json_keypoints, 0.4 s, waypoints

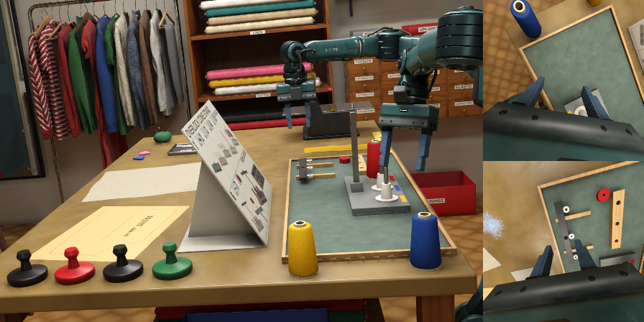R 571 -328 154, -1 -1 -100, -100 -1 1, 42. L 355 171 148, 21 26 -94, 79 -62 0, 72. Base. Camera 539 1387 476, 12 -96 -24, -99 -10 -10
{"right": {"points": [571.7, -326.7, 273.5, 601.7, -327.7, 153.2, 539.3, -328.1, 153.8]}, "left": {"points": [330.2, 140.1, 261.1, 391.1, 143.0, 148.0, 318.6, 199.6, 147.9]}, "base": [0.0, 0.0, 0.000]}

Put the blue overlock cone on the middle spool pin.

{"right": {"points": [571.7, -326.5, 273.2, 601.7, -327.5, 152.9, 539.2, -327.9, 153.6]}, "left": {"points": [341.4, 293.8, 248.3, 393.8, 331.5, 137.2, 303.0, 346.0, 137.3]}, "base": [-0.1, 0.1, 0.000]}
